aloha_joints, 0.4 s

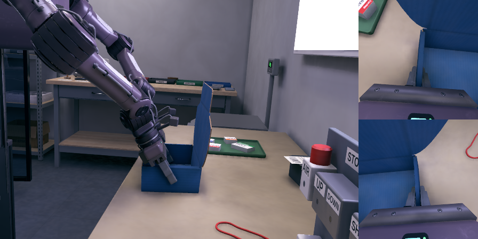R joints 50 41 -97 99 -23 -53 114, 470 -115 44, 53 3 -85, 2 -100 -2, 10. L joints 48 40 -96 96 -22 -53 115, 464 130 23, 51 1 -86, 3 -100 1, 9. Torso joints 898. Base. Camera 440 -1073 408, 4 98 -20, 100 -3 6
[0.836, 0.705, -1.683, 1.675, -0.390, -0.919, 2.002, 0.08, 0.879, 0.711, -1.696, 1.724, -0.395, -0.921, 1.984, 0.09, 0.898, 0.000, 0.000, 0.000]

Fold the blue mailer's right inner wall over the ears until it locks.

[0.841, 0.696, -1.742, 1.652, -0.288, -0.920, 1.963, 0.00, 0.874, 0.691, -1.700, 1.688, -0.390, -0.926, 1.979, 0.04, 0.897, 0.000, 0.000, 0.000]
